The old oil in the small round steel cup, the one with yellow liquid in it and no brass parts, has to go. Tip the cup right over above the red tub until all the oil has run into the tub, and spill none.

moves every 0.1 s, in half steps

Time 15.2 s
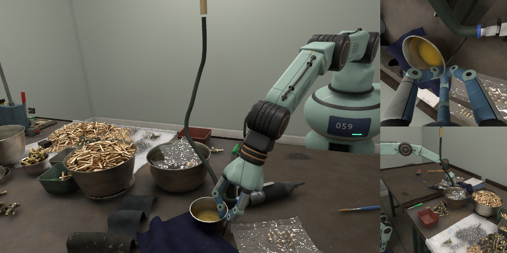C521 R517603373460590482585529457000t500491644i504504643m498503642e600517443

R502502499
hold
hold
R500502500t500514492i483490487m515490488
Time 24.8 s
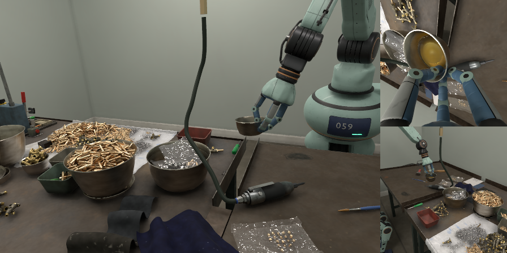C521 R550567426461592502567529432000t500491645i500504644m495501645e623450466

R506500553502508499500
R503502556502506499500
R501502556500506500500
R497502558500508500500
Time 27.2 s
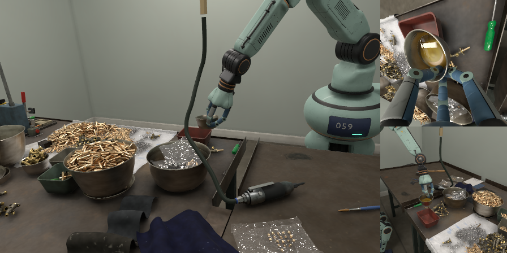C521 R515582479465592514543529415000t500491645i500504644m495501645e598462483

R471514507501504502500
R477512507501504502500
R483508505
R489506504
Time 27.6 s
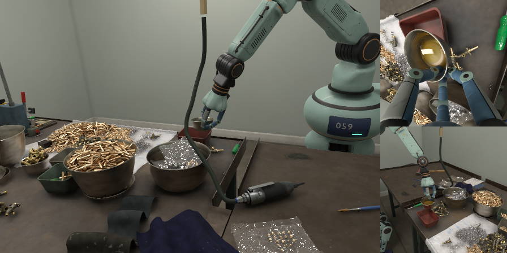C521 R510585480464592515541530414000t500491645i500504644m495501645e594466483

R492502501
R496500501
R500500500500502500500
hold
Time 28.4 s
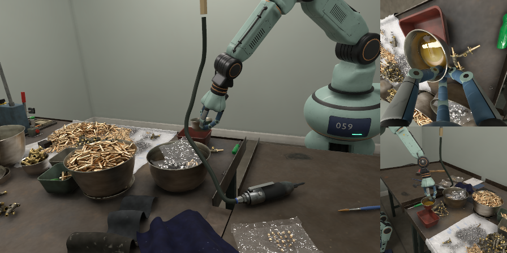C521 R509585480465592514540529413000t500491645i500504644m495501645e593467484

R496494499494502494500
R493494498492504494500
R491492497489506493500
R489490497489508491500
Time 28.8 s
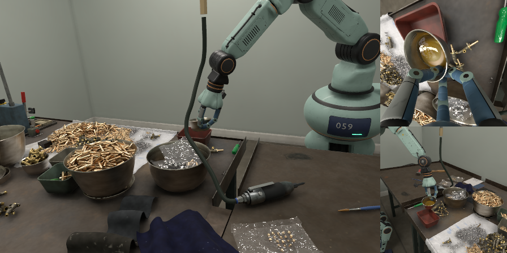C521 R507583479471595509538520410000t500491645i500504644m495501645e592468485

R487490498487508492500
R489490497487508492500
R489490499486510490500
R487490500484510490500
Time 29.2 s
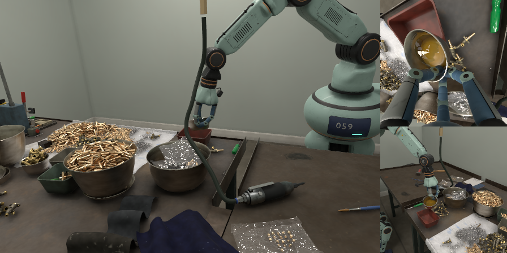C521 R505581479478597502533510406000t500491645i500504644m495501645e589470488

R487490500485510492500
R488490502486510494500
R489492504484510495500
R491494505484510495500
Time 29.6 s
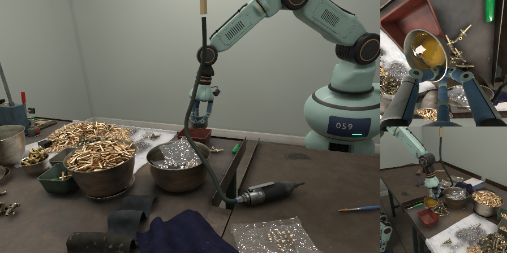C521 R503579479483598490525495403000t500491645i500504643m495501645e587472492

R491492505484508495500
R491492505484508497500
R491492505484510497500
R494494506484510497500
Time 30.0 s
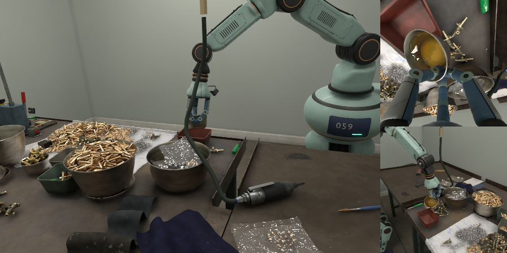C521 R501578479485597480518482403000t500491645i500504643m495501645e585473496

R494494506484508497500
R494492506484508497500
R494492506484508497500
R494494508484510497500
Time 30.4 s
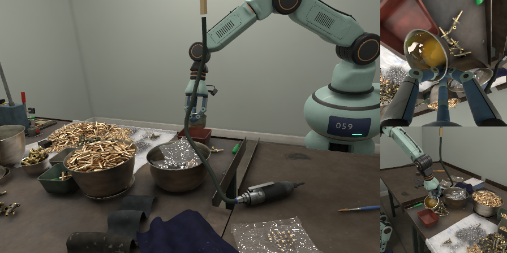C521 R499576480486594469511470405000t500491645i500504643m494501645e584474500

R494496508484508497500
R492496509485508499500
R494496508487508500500
R497496505489506499500
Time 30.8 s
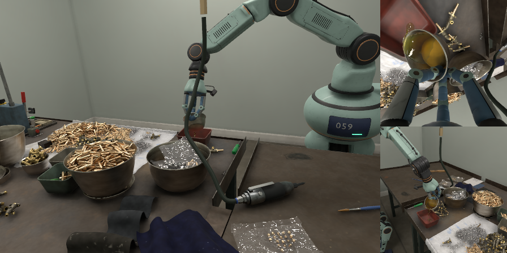C521 R498575482485591460505460408000t500491645i500504643m494501645e583476503

R497496505491504499500
R497498505494502500500
R499498503496502499500
Rm536483464
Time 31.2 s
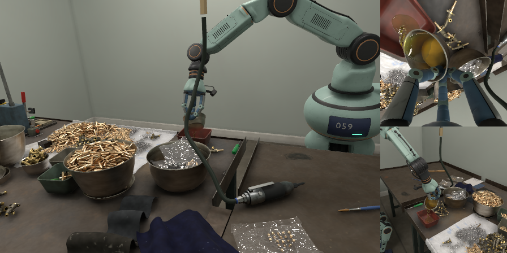C521 R497575482485589456503456410000t500491645i500504643m494501645e582476505

hold
hold
hold
hold
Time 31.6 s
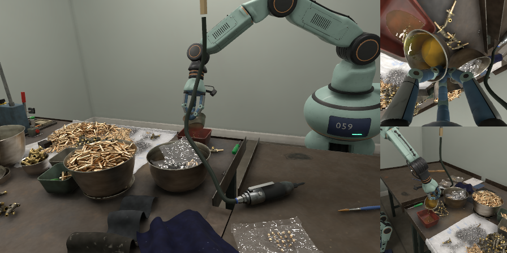C521 R497575482485589456503456410000t500491645i500504643m495501645e582476505

hold
hold
hold
hold
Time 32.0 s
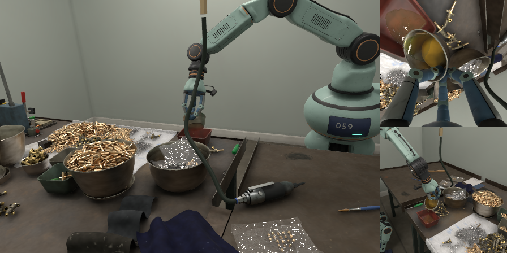C521 R497575482485589456503456410000t500491645i500504643m495501645e582476505

hold
hold
hold
hold
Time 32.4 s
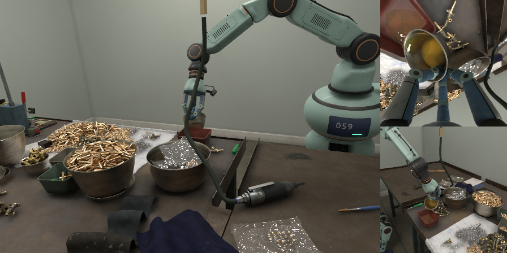C521 R497575482485589456503456410000t500491645i500504643m495501645e582476505

hold
hold
hold
hold
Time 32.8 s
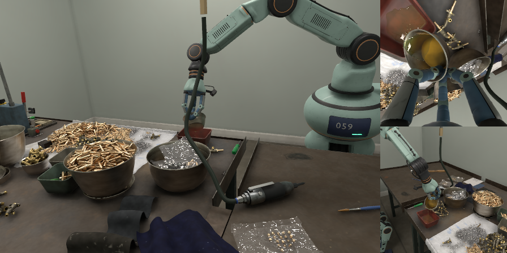C521 R497575482485589456503456410000t500491645i500504643m495501645e582476505

hold
hold
hold
hold
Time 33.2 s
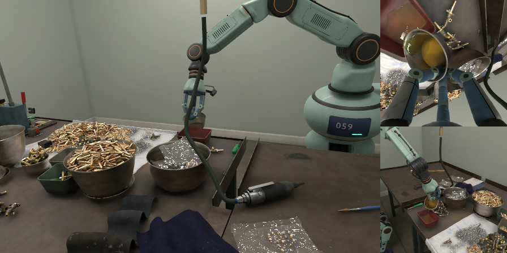C521 R497575482485589456503456410000t500491645i500504643m495501645e582476505

hold
hold
hold
hold
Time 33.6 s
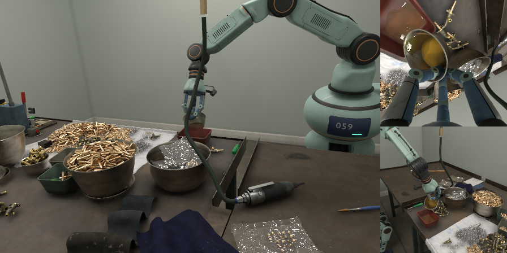C521 R497575482485589456503456410000t500491645i500504643m495501645e582476505

hold
hold
hold
Rm536484464
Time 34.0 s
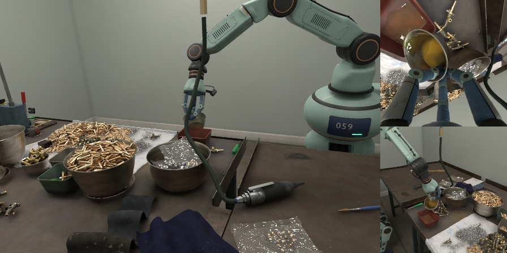C521 R497575482485589456503456410000t500491645i500504643m495501645e582476505

hold
hold
hold
hold
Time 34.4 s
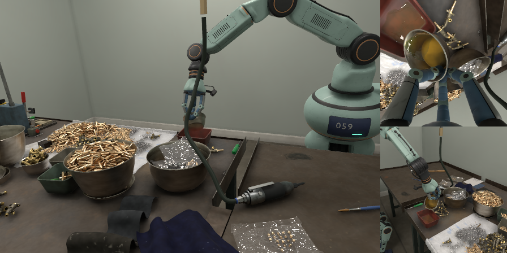C521 R497575482485589456503456410000t500491645i500504643m495501645e582476505

hold
hold
hold
hold
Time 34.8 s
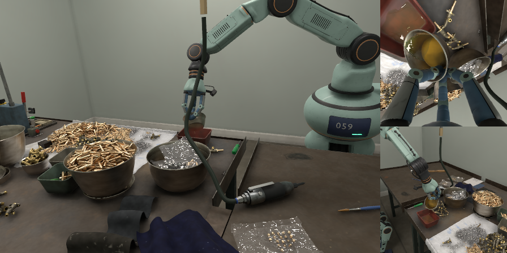C521 R497575482485589456503456410000t500491645i500504643m495501645e582476505

hold
hold
hold
hold
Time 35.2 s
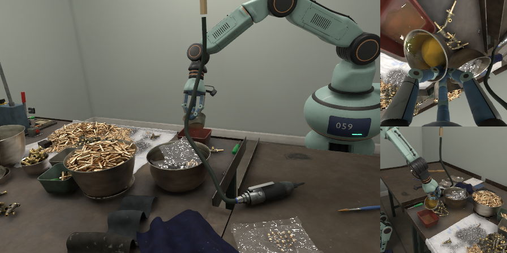C521 R497575482485589456503456410000t500491645i500504643m495501645e582476505

hold
hold
hold
hold
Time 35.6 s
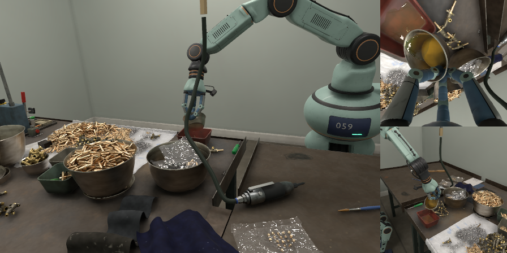C521 R497575482485589456503456410000t500491645i500504643m495501645e582476505

hold
hold
hold
hold
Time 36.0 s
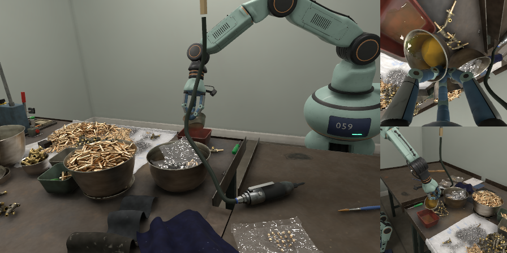C521 R497575482485589456503456410000t500491645i500504643m495501645e582476505

hold
hold
hold
hold
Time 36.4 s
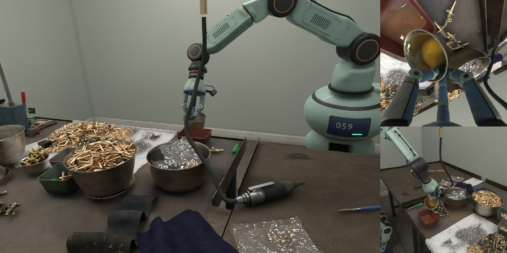C521 R497575482485589456503456410000t500491645i500504643m495501645e582476505

hold
hold
hold
hold
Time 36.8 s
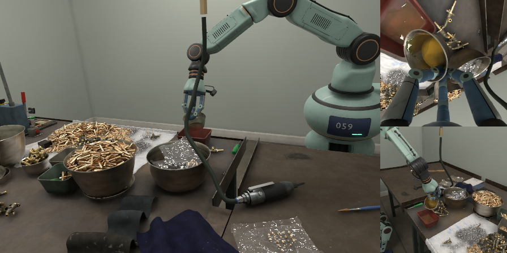C521 R497575482485589456503456410000t500491645i500504643m495501645e582476505

hold
hold
hold
R501500502498500501500
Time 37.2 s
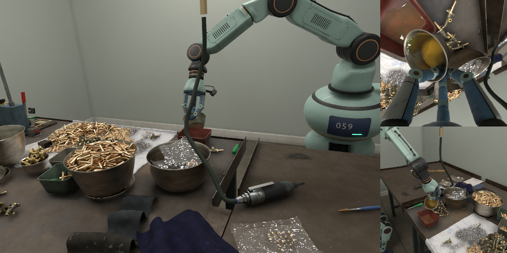C521 R497575482485589456503456410000t500491645i500504643m495501645e582476505

R499498503496500499500m537485464
R497498505494502500500
R498498507494502500500
R500498506494502500500
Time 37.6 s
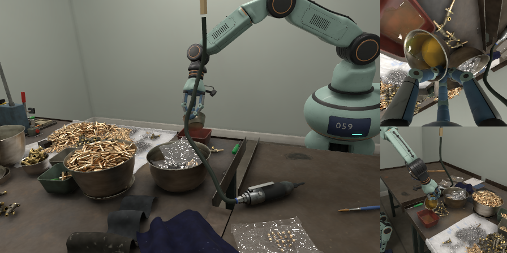C521 R497574483485587452502452412000t500491645i500504644m495501645e582477507

R499496504491502499500
R499498504489502499500
R498498507489500499500
R498498507489502499500
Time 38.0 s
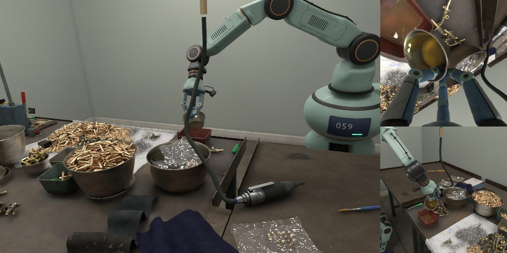C521 R497574484485583446500446416000t500491645i500504644m495501645e581478509

R498496507489502499500
R498496507489502499500
R498496507489502499500
R499498509489502499500
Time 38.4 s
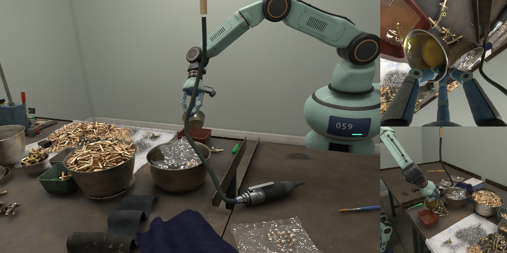C521 R496573485484578440498439421000t500491645i500504644m495501645e580480512

R499496511489502499500
R501496508490502501500
R501496508488502502500
R499496509487502500500
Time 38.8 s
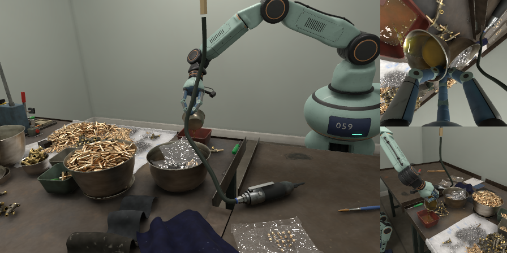C521 R496572487483573434497432426000t500491645i500504644m495501645e580481515

R497496509487502500500
R499498509487502500500
R499498509487502500500
R499498511487502500500
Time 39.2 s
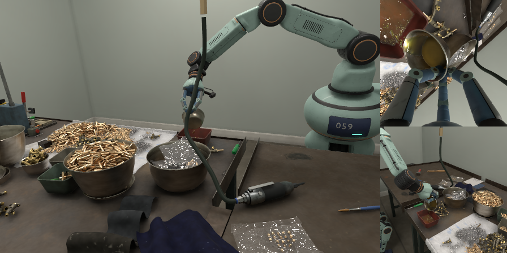C521 R496571489482566427496426433000t500491645i500504644m495501645e579483518

R499498511487502500500
R499498511485502500500
R499498511485502500500
R500498513485502499500
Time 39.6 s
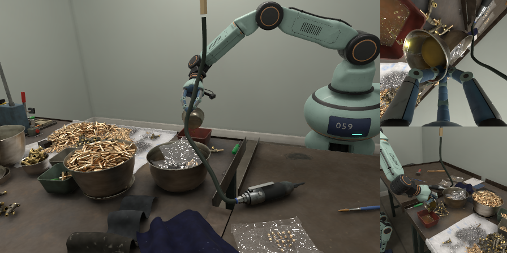C521 R495571491481558421495419442000t500491645i500504644m495501645e578486522

R500500513483502499500
R500500515484504501500
R501498516482504502500
R501498516479504500500
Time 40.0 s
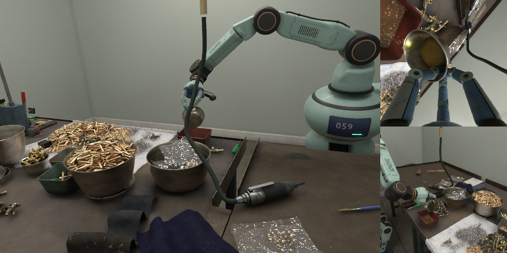C521 R495570494479547414494412453000t500491645i500504644m495501645e577491526

R501500516479504500500
R501500516479504500500
R502500518477504501500
R500500519475504502500
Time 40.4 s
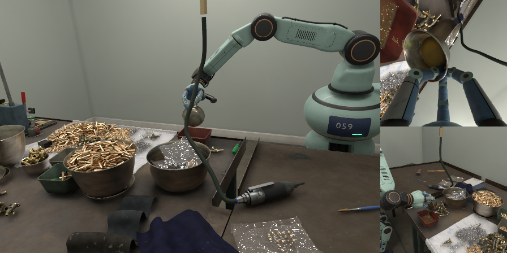C521 R496570498477532408492405468000t500491645i500504644m495501645e576497531

R500502521475504502500
R501502523473506502500
R503502522471506503500
R505502522471506503500
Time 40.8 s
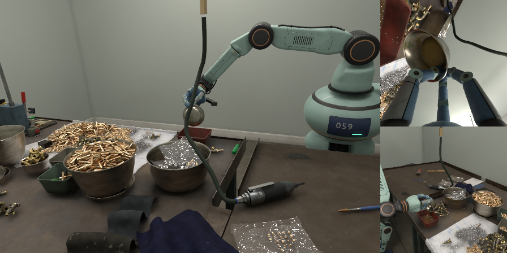C521 R496569503472513405493401488000t500491645i500504644m495501645e575505536

R505504522474506504500
R504504520474506504500
R506506519472504505500
R506508519472504505500
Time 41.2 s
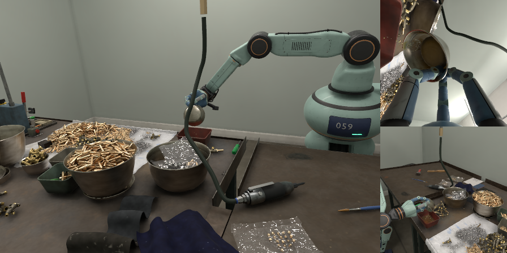C521 R497570507469493405496400509000t500491645i500504644m495501645e575515539

R504508520471506503500
R504508518474506504500
R505510515477504505500
R506508513478504505500
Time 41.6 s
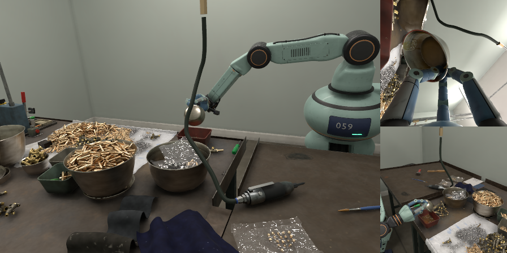C521 R497571511466475409499404527000t500491645i500504644m495501645e575526541

R506508511480504502500
R505508509484504501500
R503506510486504502500
R502504506489502504500
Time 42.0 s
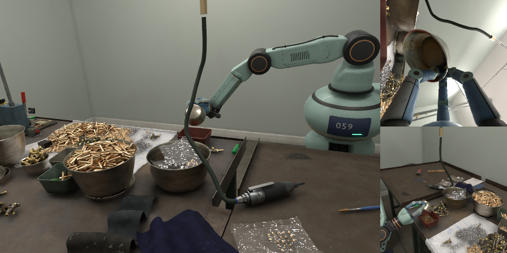C521 R498572514464464414501408539000t500491645i500504644m495501645e576533541

R501504502492502502500
hold
hold
R500500500
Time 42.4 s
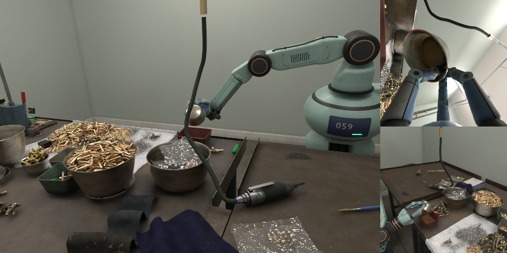C521 R498573514464461415502409541000t500491645i500504644m495501645e576535541

hold
Rt499529479m537486464
hold
hold
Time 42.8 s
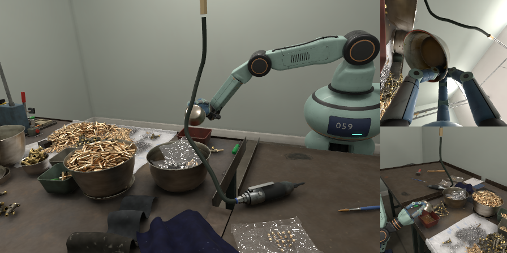C521 R498573514464461415502409541000t500491645i500504644m495501646e576535541

hold
hold
hold
hold
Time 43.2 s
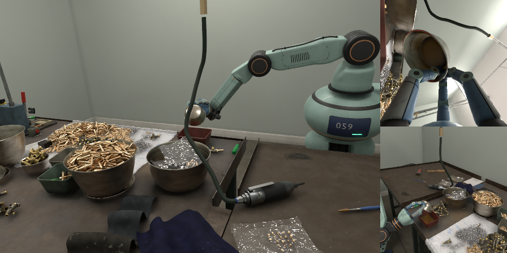C521 R498573514464461415502409541000t500491645i500504644m495502646e576535541

hold
hold
hold
hold
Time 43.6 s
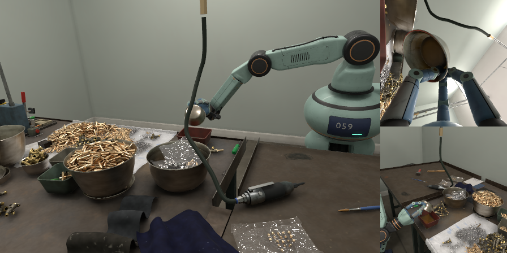C521 R498573514464461415502409541000t500491645i500504644m495502646e576535541

hold
hold
hold
hold
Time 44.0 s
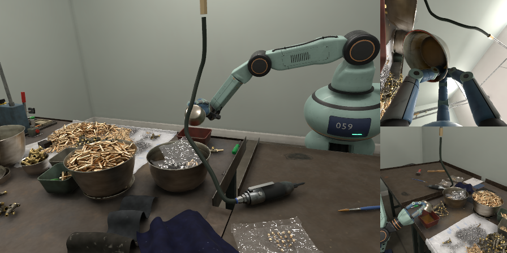C521 R498573514464461415502409541000t500491645i500504644m495502646e576535541

hold
Rt499529479m538486463
Rt499529479
Rt499528479
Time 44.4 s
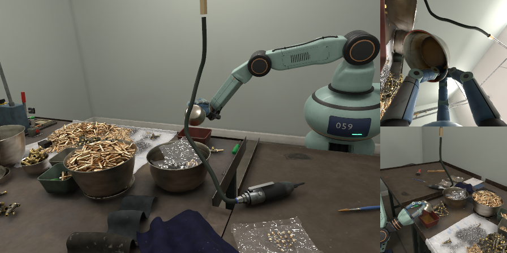C521 R498573514464461415502409541000t500491645i500504644m495502646e576535541

Rt499528479
Rt499528479
Rt499528479
Rt499528479
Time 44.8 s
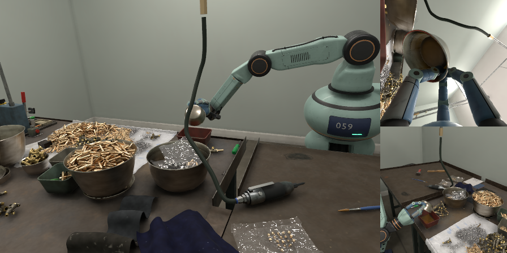C521 R498573514464461415502409541000t500491645i500504644m495502646e576535541

Rt499528479
Rt499528479
Rt499528479
Rt499528479
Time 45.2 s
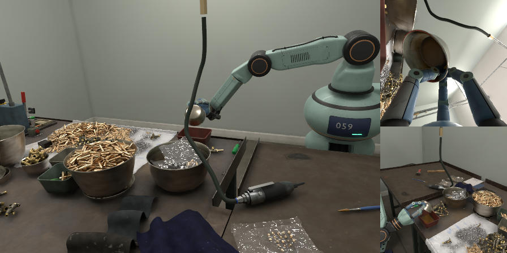C521 R498573514464461415502409541000t500491645i500504644m495502646e576535541

Rt499528479
Rt499528480
Rt499528480
Rt499528480
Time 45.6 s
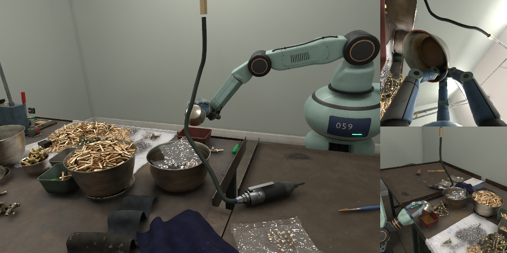C521 R498573514464461415502409541000t500491645i500504644m495502646e576535541

Rt499528479
Rt499528479
Rt499528480
Rt499528480
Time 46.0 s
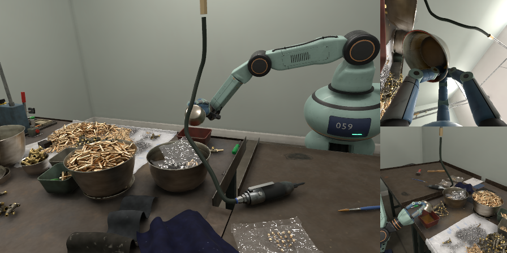C521 R498573514464461415502409541000t500491645i500504644m495502646e576535541

Rt499528480
Rt499528480
Rt499528480
Rt499528480
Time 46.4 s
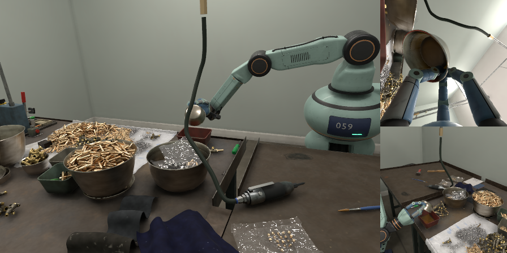C521 R498573514464461415502409541000t500491645i500504644m495502646e576535541

Rt499528480
Rt499528480
Rt498528480
Rt498528480
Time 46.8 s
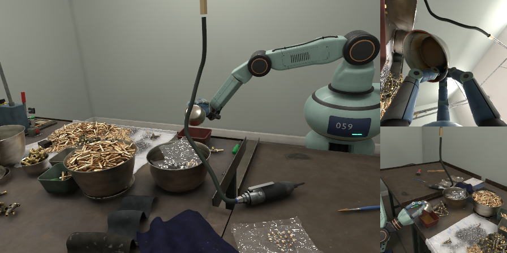C521 R498573514464461415502409541000t500491645i500504644m495502646e576535541

Rt498528480
Rt498528480
Rt498528480
Rt498528480
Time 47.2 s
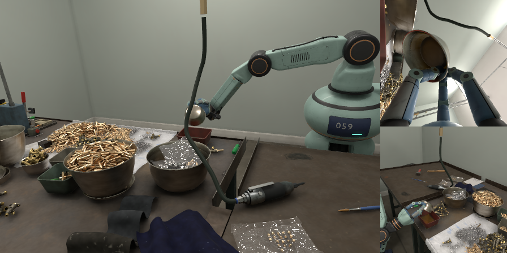C521 R498573514464461415502409541000t500491645i500504644m495502646e576535541

Rt498528480
Rt498528480
Rt498528480
Rt498528480
